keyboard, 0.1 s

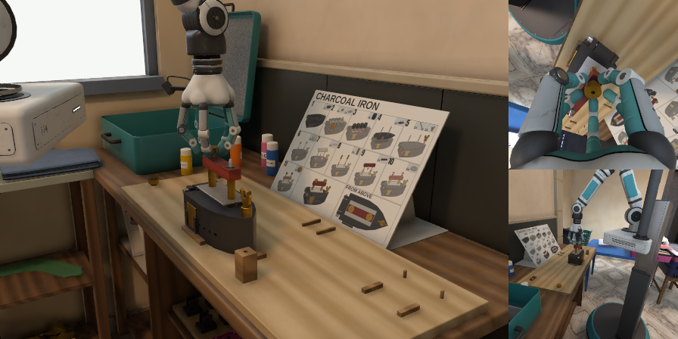R -90 235 944, 1 100 -1, 98 -1 18, 36, tips 0 -26 146, 24 -8 146, 15 21 147, -15 21 147, -25 -8 147. Base. Camera 428, 0 29 96, 100 1 0

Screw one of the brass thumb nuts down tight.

> q11 x1
